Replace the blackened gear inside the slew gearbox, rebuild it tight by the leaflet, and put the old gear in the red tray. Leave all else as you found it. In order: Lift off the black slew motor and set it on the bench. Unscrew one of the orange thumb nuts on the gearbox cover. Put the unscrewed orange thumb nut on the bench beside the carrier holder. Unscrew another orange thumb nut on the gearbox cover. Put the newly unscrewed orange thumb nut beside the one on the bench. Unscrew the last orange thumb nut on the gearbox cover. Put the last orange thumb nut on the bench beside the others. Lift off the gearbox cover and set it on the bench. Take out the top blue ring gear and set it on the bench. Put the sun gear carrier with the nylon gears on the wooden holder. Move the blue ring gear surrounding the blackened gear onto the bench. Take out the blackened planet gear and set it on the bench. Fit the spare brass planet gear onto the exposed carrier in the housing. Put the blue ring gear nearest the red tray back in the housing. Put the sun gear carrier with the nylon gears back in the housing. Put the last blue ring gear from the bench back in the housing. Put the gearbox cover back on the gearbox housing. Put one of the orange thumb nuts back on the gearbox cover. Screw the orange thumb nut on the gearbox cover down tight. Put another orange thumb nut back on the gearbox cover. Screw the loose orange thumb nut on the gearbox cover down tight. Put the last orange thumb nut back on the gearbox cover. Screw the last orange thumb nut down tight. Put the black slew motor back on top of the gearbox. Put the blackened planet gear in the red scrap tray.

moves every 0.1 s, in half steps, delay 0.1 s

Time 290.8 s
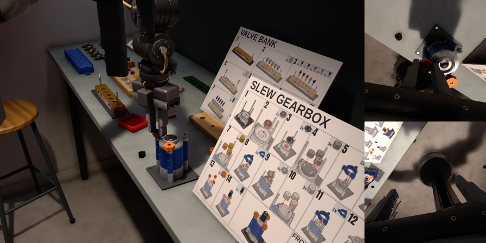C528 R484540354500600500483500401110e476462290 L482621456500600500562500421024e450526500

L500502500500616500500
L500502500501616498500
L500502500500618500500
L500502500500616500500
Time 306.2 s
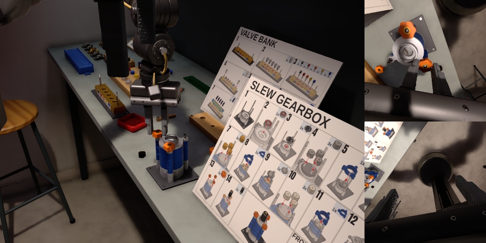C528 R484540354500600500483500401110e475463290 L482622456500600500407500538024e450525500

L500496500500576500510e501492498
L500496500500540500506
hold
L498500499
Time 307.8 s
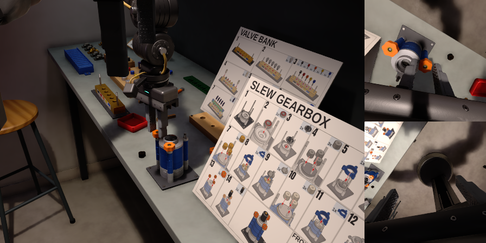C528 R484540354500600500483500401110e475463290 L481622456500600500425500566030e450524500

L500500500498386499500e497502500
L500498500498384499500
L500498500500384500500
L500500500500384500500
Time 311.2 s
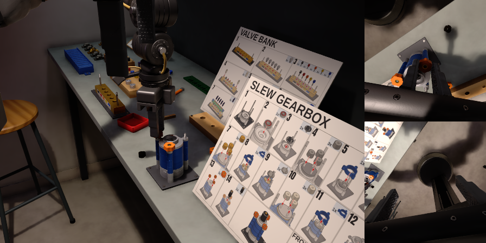C528 R484540354500600500483500401110e475463290 L481622456500600500550500587024e449527501

L501500498500616500500
L501500498500616500500
L501500498500618500500e501496498
L501500498500618500500
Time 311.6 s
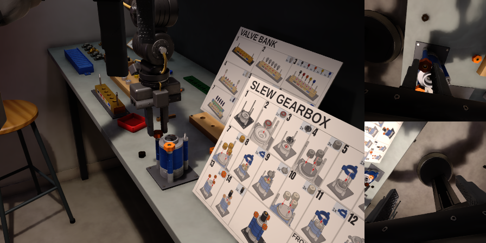C528 R484540354500600500483500401110e475463290 L482622456500600500598500521024e449527500

L500500497500616500500
L498500499500616500500e501498498
L498500499500616500500
L498500499501616498500
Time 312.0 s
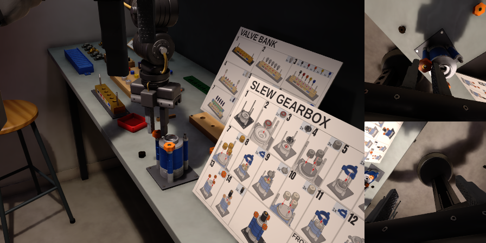C528 R484540354500600500483500401110e475463290 L482622456500600500582500443024e449526500

L498500499500618500500e501496498
L498500499500616500500
L498500499500616500500
L498500499500618500500e500496500
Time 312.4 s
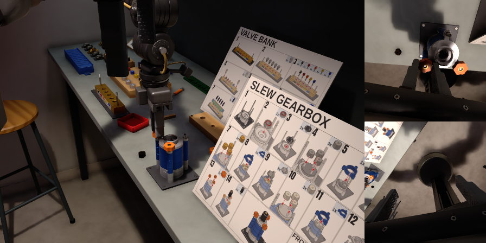C528 R484540354500600500483500401110e475463290 L482622456500600500512500401024e449526500

L498500499500616500500
L498500499500616500500
L498500499500616500500e501496498
L500500500500616500500
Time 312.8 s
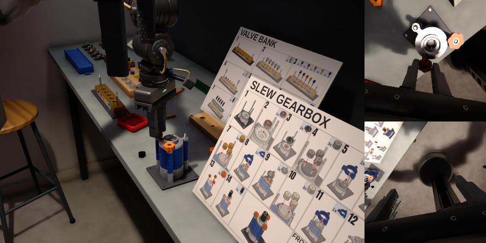C528 R484540354500600500483500401110e475463290 L482622456500600500434500425024e450526500

L500500500502616501500
L499500502501616498500
L499500502501616498500e500494500
L499500502501616498500
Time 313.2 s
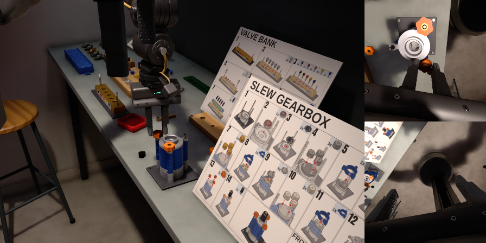C528 R484540354500600500483500401110e475463290 L482622456500600500400500499024e450525500

L500500500501614498500
L500500500501608498500
L500500500500592500510e501496498
L500500500500556500507
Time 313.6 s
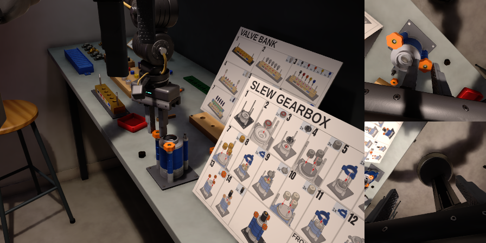C528 R484540354500600500483500401110e476463290 L481622456500600500427500568024e450525500

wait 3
L500500500500500500500
hold
hold
L500500500500454500500
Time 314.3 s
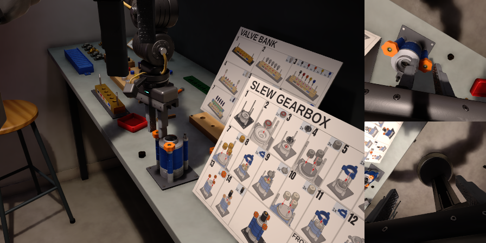C528 R484540354500600500483500401110e475463290 L481622456500600500433500574031e450524500

L500500500500408500500
L500500500500386500500e500500500
L500498500500382500500
L500498500500382500500
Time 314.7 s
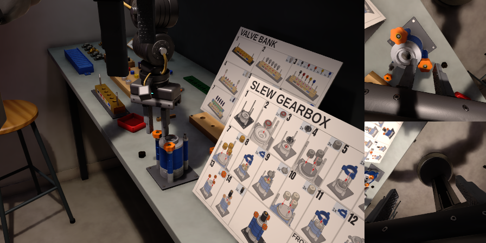C528 R484540354500600500483500401110e475463290 L482622456500600500402500520031e450525500

L498500499500384500500e499502502
L500500500500384500500
L500500500500384500500
L500500500500384500500e500500500
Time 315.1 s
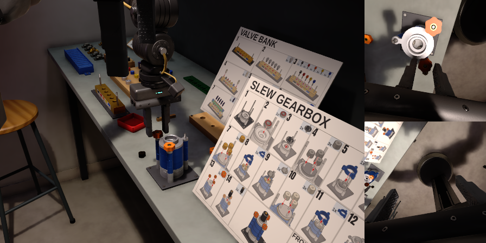C528 R484540354500600500483500401110e475463290 L482622456500600500419500441031e450526500

L500500500500384500500
L501498498500386500500
L498500499500384500500e500502500
L500500500500382500500
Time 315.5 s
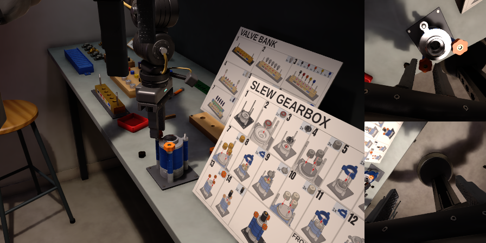C528 R484540354500600500483500401110e475463290 L482622456500600500489500401031e450526500

L500500500500382500500
L500498500500384500500e500500500
L500500500500384500500
L500500500500386500500
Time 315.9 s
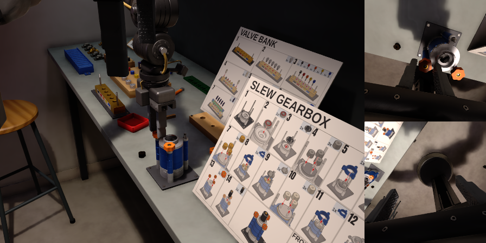C528 R484540354500600500483500401110e476462290 L482622456500600500567500426031e449526500

L498500499500384500500e500500500
L500498500500384500500
L500498500500382500500
L498500499500386500500
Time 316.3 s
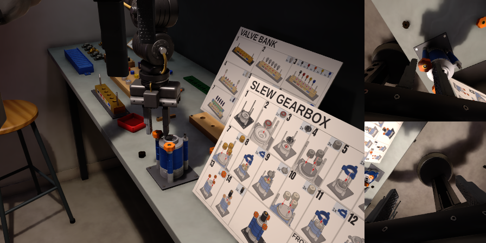C528 R484540354500600500483500401110e476463290 L482622457500600500600500500031e449527501

L500500500500384500500e501498498
L500500500500384500500
L500498500500384500500
L498500499500394500500
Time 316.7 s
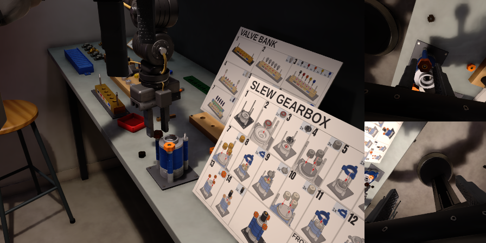C528 R484540354500600500483500401110e475463290 L482622456500600500567499574031e449527500

L500500500498408499469e497502500
L500500500498444499500
L500498500499478502500
hold
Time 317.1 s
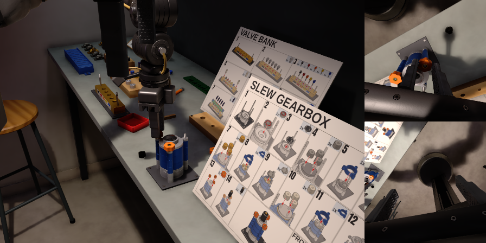C528 R484540354500600500483500401110e475463290 L482622456501600500520500598024e449528501

L500498500500500500500
hold
hold
hold
hold
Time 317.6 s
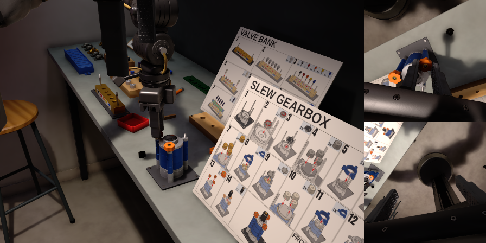C528 R484540354500600500483500401110e475463290 L482622456500600500519500598024e449528501

L500500500500546500500
L500500500500594500500e501498498
L500500500500614500500
L500500500500616500500
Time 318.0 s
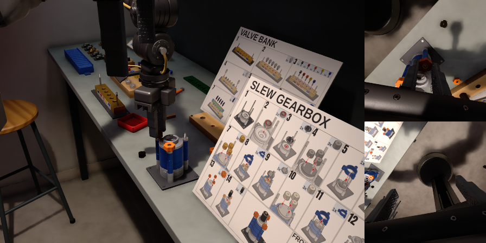C528 R484540354500600500483500401110e475463290 L482622456500600500566500575024e449527500

L500500500501616498500e501496498
L499500502501616498500
L500500500501616498500
L500500500501616498500e501498498
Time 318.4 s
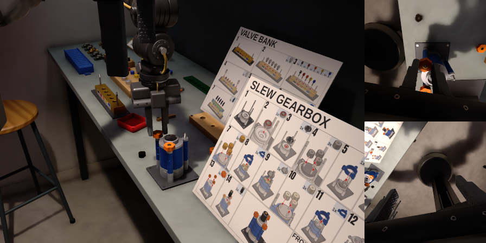C528 R484540354500600500483500401110e475463290 L482622456500600500600500502024e449527501

L500500500501618498500
L500500500501616498500
L500500500501616498500e500496500
L500500500500618500500
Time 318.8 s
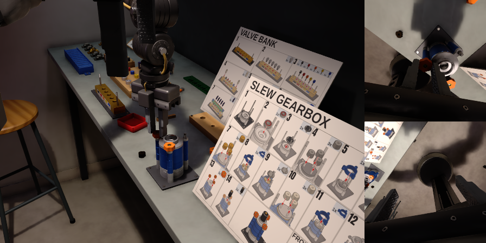C528 R484540354500600500483500401110e475463290 L481622456500600500569500427024e449527500

L500500500500618500500
L500500500500616500500e500496500
L500500500500616500500
L500500500500616500500
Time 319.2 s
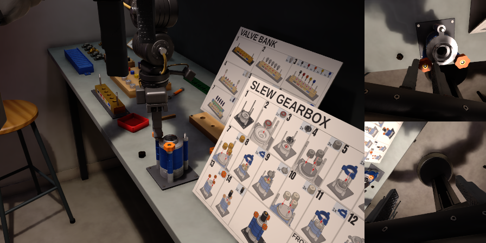C528 R484540354500600500483500401110e475463290 L481622456500600500492500400024e450526500

L500500500500618500500e500496500
L500500500500616500500
L500500500500616500500
L500500500501618498500e501496498
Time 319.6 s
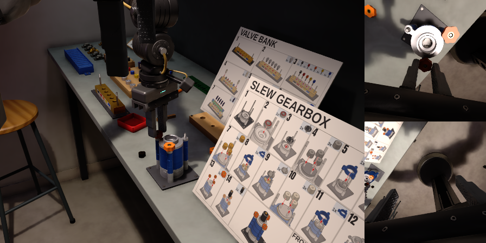C528 R484540354500600500483500401110e475463290 L481622456500600500421500439024e450526500

L500500500501618498500
L500500500500616500500
L500500500500618500500
L500500500501616498500e503494497
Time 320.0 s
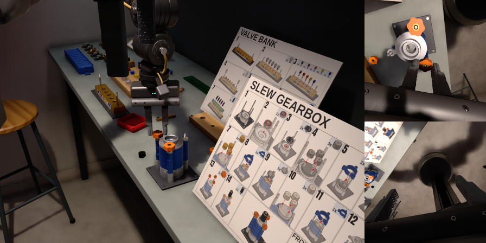C528 R484540354500600500483500401110e476463290 L482622456500600500402500518024e450525500

L500500500501610498500
L498500499500596500510
L498500499500562500507
hold
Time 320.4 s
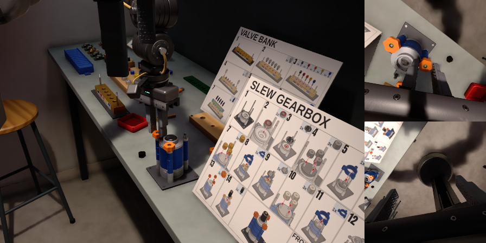C528 R484540354500600500483500401110e475463290 L482622456500600500431500572034e450525500

hold
hold
hold
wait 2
L502476501500482500500
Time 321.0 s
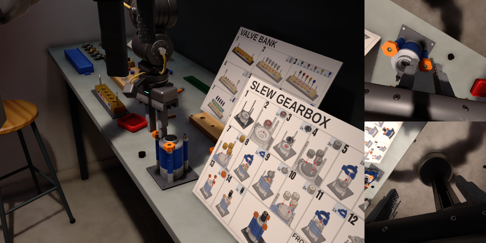C528 R484540354500600500483500401110e475463290 L481622456501600500433501574031e450525500

L507458504500458500500
L527462512500428500500
L546480523499404502503e511488491
L562500532499392502500e522496487
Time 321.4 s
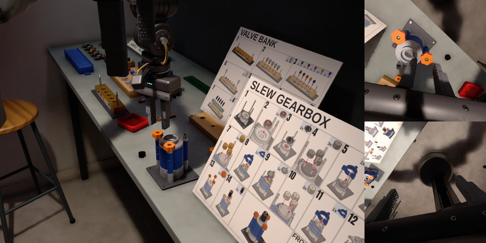C528 R484540354500600500483500401110e475463290 L485615458501600500410501544031e449522500

L574514536500390500500e530506483
L577520539500390500500e534514481
L577518539500388500500e535514480
L576516540501388498500
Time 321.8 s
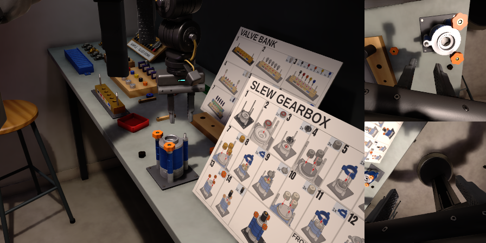C528 R484540354500600500483500401110e475463290 L500618466499600500406499466034e456523496

L573518538501390498500
L568528534501390498500
L556540526501390498500
L535556517501390498500
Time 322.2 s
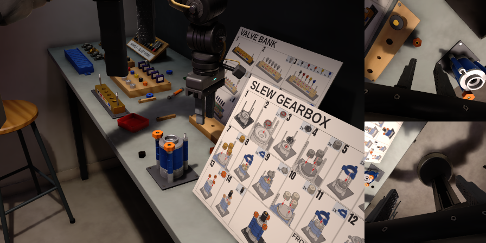C528 R484540354500600500483500401110e475463290 L515623473499600500459500409034e464530491

L518568510501392498500
L505570504501404498500e509550492
L500558500500424497500e505538497
L500534500498456499500
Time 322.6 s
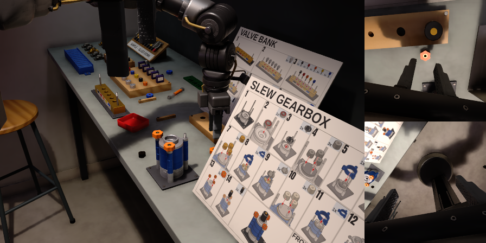C528 R484540354500600500483500401110e475463290 L518637475500600500530500404034e466539489

L500512500500484500500
L501500498
hold
L498502499
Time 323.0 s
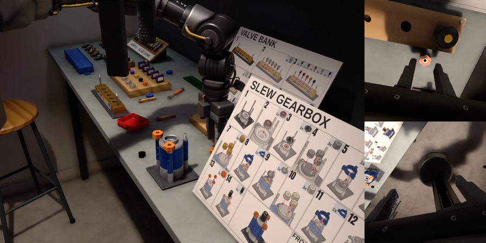C528 R484540354500600500483500401110e475463290 L518639475500600500542500409034e467541489

L500518500500502500500
L500534500500504500500
L497536500
L498526499500502500466
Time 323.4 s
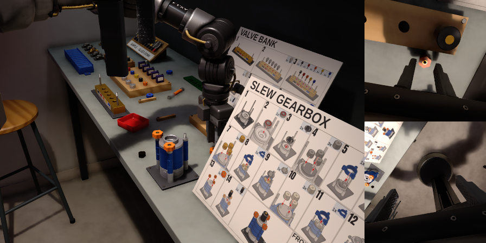C528 R484540354500600500483500401110e475463290 L518644475500600500540500408034e468544488

L500512500
hold
hold
hold
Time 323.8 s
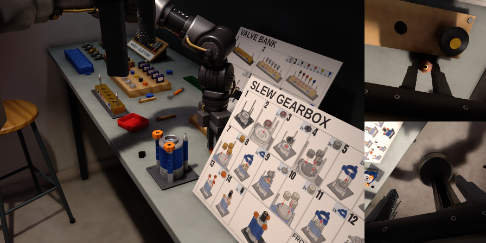C528 R484540354500600500483500401110e475463290 L518646475500600500540500408024e468545487

hold
hold
L498478499500472500500
L495456496500442500500
L489442488500416500500
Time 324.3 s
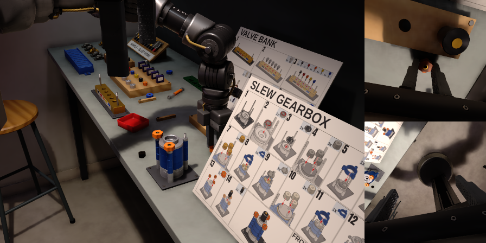C528 R484540354500600500483500401110e475463290 L518642475500600500557500418024e466543489

L481444482500404500500
L475444474500396500500e480480517
L470446470500394500500e484468516
L467448467499392502500e487452512
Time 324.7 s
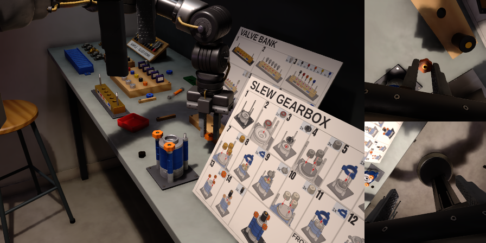C528 R484540354500600500483500401110e476463290 L513630470501600501597499477024e462539493

L463450466499392502500e489448507
L464446465499392502500e490442505
L464448465499392502500e488448505
L464450465499392502500e490454502
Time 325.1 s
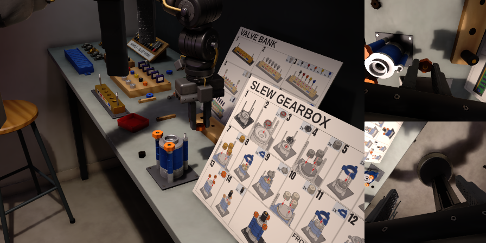C528 R484540354500600500483500401110e475463290 L506620463501600501586499551024e459528494

L466452466499394502500e493458499
L470462470499392502500e494460498
L474482475499392502500e496480499
L481508482499392502500e502508501
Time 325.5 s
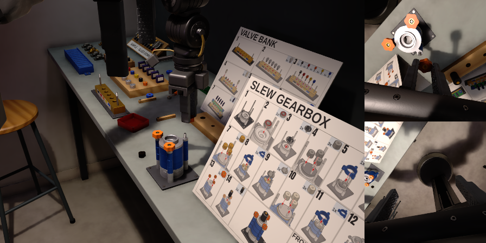C528 R484540354500600500483500401110e475463290 L500612457500600501526499596024e458521494

L491530489497400500500e504522501
L495540496498426499500
L498536499500456500500
L498526499500482500500
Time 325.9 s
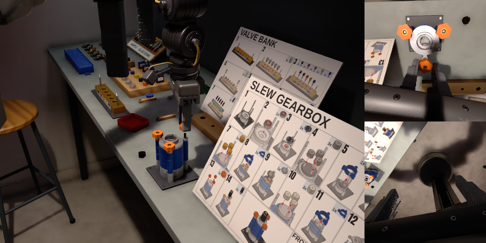C528 R484540354500600500483500401110e475463290 L498619455500600500473500596024e459525494

L498520499
L500510500
hold
hold
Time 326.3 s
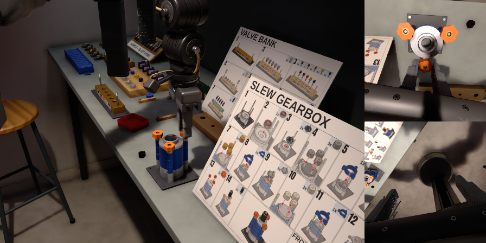C528 R484540354500600500483500401110e475463290 L498622455500600500471500596024e459527494

L498500499500546500500
L498502499500594500500
L498502499500614500500e503490497
L498500499500618500500
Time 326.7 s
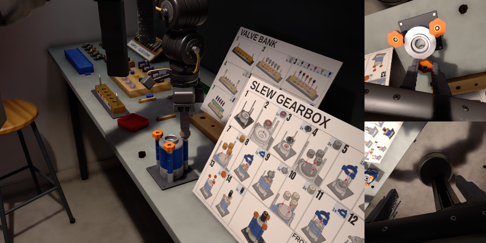C528 R484540354500600500483500401110e476463290 L498622455500600500522500598024e460526494

L498500499502618501500
L498502499502618501500
L498502499500616500500e504490495
L498502499500618500500
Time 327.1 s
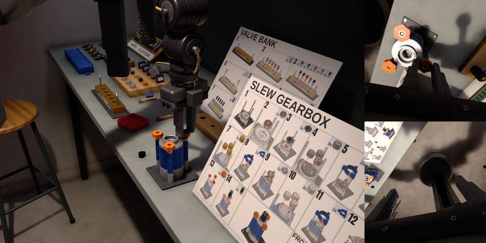C528 R484540354500600500483500401110e476462290 L498622455500600500587500549024e460525493

L498502499500618500500
L498500499500618500500e503490497
L498500499501616498500
L498502499501618498500e499506502
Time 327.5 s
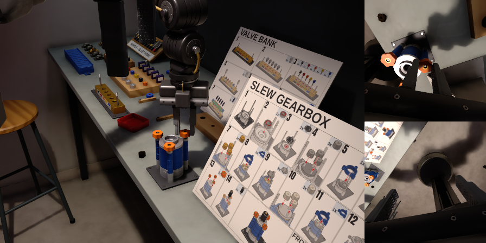C528 R484540354500600500483500401110e476462290 L498622455500600500595500468024e461523493

L498502499500618500500
L498502499500616500500
L498500499500616500500
L498500499500616500500
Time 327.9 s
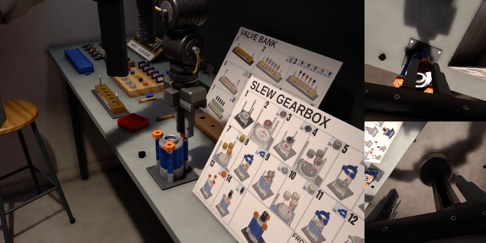C528 R484540354500600500483500401110e476463290 L498622455500600500539500408024e460523493

L498500499500616500500
L498500499500618500500e499506502
L498502499500616500500
L498502499500616500500
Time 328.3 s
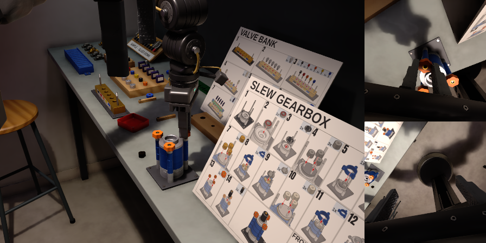C528 R484540354500600500483500401110e476463290 L498622455500600500458500409024e460524493

L498500499500616500500
L498500499500616500500
L498500499501616498500
L498500499501616498500
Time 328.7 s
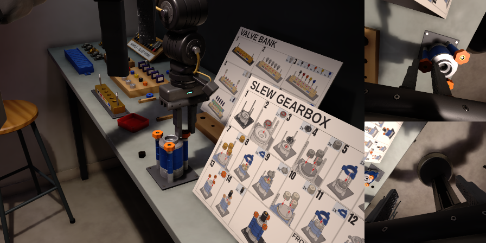C528 R484540354500600500483500401110e476463290 L498622455500600500405500470024e460523493

L498502499501618498500
L498500499500614500500
L498500499500606500500
L498500499500592500510
